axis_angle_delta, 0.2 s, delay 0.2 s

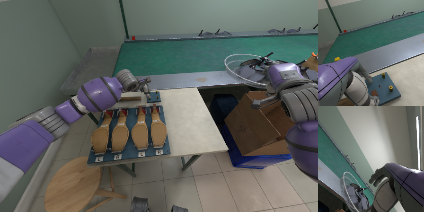R 586 -344 253, 55 -44 -71, 81 7 58, 68, tips 15 5 124, 23 88 125, 6 88 125, -10 41 66. L 640 155 66, 10 -33 -94, -96 -28 0, 21, tips 15 -22 124, 15 -72 125, 6 -44 75, -10 -41 66. Base. Head 10 50. Camera 188 13 509, 63 11 -77, 17 -98 0

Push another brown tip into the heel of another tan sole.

right position: 0.0 0.0 0.0; gripper: 6.8; thumb: 0.0 0.0 0.0; index: 0.0 0.0 0.0; middle: 0.0 0.0 0.0; ring: 0.0 0.0 0.0
left position: 0.1 0.1 -1.1; rotation: 0.11 -0.06 -0.99 0.5; gripper: 1.4; thumb: 0.0 -0.5 0.0; index: 0.0 0.5 0.0; middle: 0.0 0.0 0.0; ring: 0.0 0.0 -0.1
base: 0.0 0.0 0.0
head: -0.1 0.0
